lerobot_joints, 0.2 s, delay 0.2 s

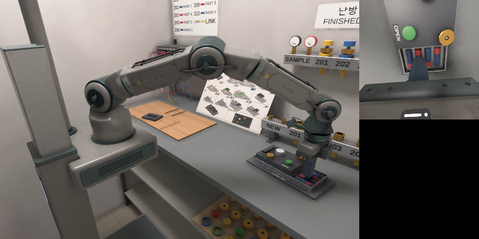R joints 61 66 16 57 -17 59 -129, 465 -545 46, 0 0 -100, 99 -11 0, 0. Torso joints 545. Base. Camera -220 -750 511, 57 72 -40, 77 -64 -5
{"j1.pos": 60.5, "j2.pos": 65.9, "j3.pos": 15.7, "j4.pos": 56.7, "j5.pos": -16.6, "j6.pos": 59.1, "j7.pos": -129.2, "grip.pos": 0, "t1.pos": 544.8, "forward.pos": 0.0, "left.pos": 0.0, "turn_left.pos": 0.0}

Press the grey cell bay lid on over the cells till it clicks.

{"j1.pos": 60.6, "j2.pos": 63.8, "j3.pos": 15.9, "j4.pos": 58.3, "j5.pos": -16.4, "j6.pos": 59.6, "j7.pos": -128.9, "grip.pos": 25, "t1.pos": 545.0, "forward.pos": -0.1, "left.pos": 0.0, "turn_left.pos": 0.0}
